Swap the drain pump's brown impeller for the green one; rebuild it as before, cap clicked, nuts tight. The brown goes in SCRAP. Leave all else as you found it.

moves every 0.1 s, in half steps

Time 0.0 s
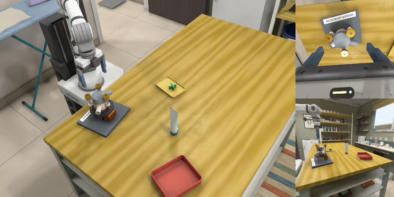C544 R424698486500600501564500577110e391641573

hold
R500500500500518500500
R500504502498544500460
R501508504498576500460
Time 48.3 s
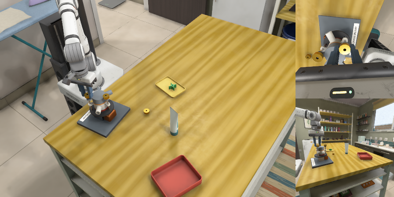C544 R414714477500600500405500531027e392642567

R500498500500418500500
R500500500500440500500
R500500500500474500500
hold
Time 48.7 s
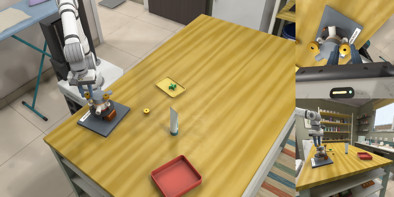C544 R414715477500600500400500498027e392642567

hold
hold
R500484502
R496466499500504500500
R479446486500526500500
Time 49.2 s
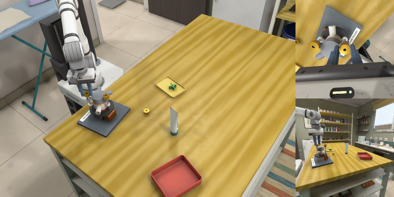C544 R414712477500600500400500499027e391642567

R456440472500554500500
R430450457500582500500
R418470450500602500500
R416504448500612500500
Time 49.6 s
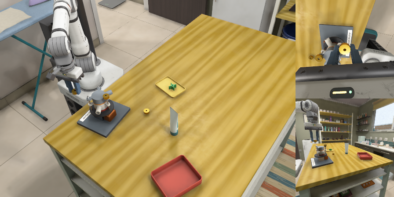C544 R402702470500600500412500547027e391642562

R420536449500612500500
R432566458500612500500
R446584468500614500500
R461594475500614500500
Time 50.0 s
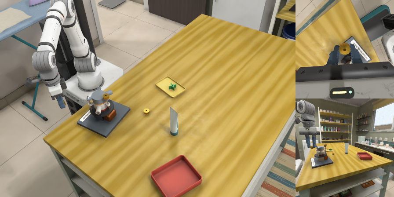C544 R388713461500600500471500596027e388644554

R471600482500612500500
R479604486500612500500
R484604490500614500500
R491600494500614500500
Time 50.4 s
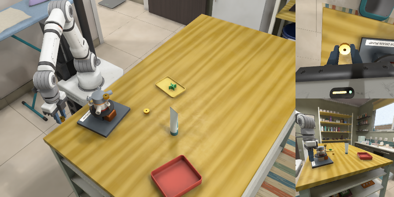C544 R383734458500600500547500588027e387646546

R495592497500612500500
R496580499500596500500
R498566500500576500500
R500546500498544500500
